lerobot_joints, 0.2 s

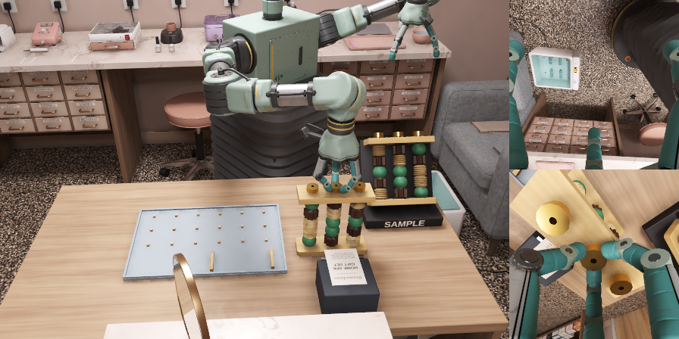R joints 100 39 -90 75 -125 120 102, 584 -279 200, 1 0 -100, 27 96 0, 20, tips 0 -18 145, 15 8 144, -17 9 145. L joints 120 58 -81 118 -115 145 -80, 350 286 340, 0 0 -100, 0 -100 0, 142, tips 0 82 147, 71 -41 147, -71 -41 147. Torso joints 323. Base. Camera 1208 -1007 859, -66 52 -54, 62 78 -2
{"right_j1.pos": 99.7, "right_j2.pos": 38.5, "right_j3.pos": -90.1, "right_j4.pos": 75.1, "right_j5.pos": -125.4, "right_j6.pos": 119.9, "right_j7.pos": 101.7, "right_grip.pos": 14, "right_thumb_x.pos": 0.0, "right_thumb_y.pos": -17.6, "right_thumb_z.pos": 144.5, "right_index_x.pos": 15.3, "right_index_y.pos": 7.8, "right_index_z.pos": 144.4, "right_middle_x.pos": -17.1, "right_middle_y.pos": 9.3, "right_middle_z.pos": 145.3, "left_j1.pos": 120.3, "left_j2.pos": 58.0, "left_j3.pos": -81.2, "left_j4.pos": 118.3, "left_j5.pos": -115.2, "left_j6.pos": 144.6, "left_j7.pos": -79.7, "left_grip.pos": 100, "left_thumb_x.pos": 0.0, "left_thumb_y.pos": 82.0, "left_thumb_z.pos": 146.6, "left_index_x.pos": 71.1, "left_index_y.pos": -41.0, "left_index_z.pos": 146.5, "left_middle_x.pos": -71.1, "left_middle_y.pos": -41.0, "left_middle_z.pos": 146.5, "t1.pos": 323.3, "forward.pos": 0.0, "left.pos": 0.0, "turn_left.pos": 0.0}

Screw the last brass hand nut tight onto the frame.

{"right_j1.pos": 99.0, "right_j2.pos": 38.5, "right_j3.pos": -90.0, "right_j4.pos": 74.9, "right_j5.pos": -125.6, "right_j6.pos": 119.4, "right_j7.pos": 102.1, "right_grip.pos": 4, "right_thumb_x.pos": 0.0, "right_thumb_y.pos": 6.6, "right_thumb_z.pos": 130.1, "right_index_x.pos": -19.0, "right_index_y.pos": -2.5, "right_index_z.pos": 120.9, "right_middle_x.pos": 14.7, "right_middle_y.pos": -13.9, "right_middle_z.pos": 118.9, "left_j1.pos": 120.3, "left_j2.pos": 57.9, "left_j3.pos": -81.3, "left_j4.pos": 118.1, "left_j5.pos": -115.3, "left_j6.pos": 144.5, "left_j7.pos": -79.8, "left_grip.pos": 100, "left_thumb_x.pos": 0.0, "left_thumb_y.pos": 82.0, "left_thumb_z.pos": 146.6, "left_index_x.pos": 71.1, "left_index_y.pos": -41.0, "left_index_z.pos": 146.5, "left_middle_x.pos": -71.1, "left_middle_y.pos": -41.0, "left_middle_z.pos": 146.5, "t1.pos": 323.2, "forward.pos": 0.0, "left.pos": 0.0, "turn_left.pos": 0.0}
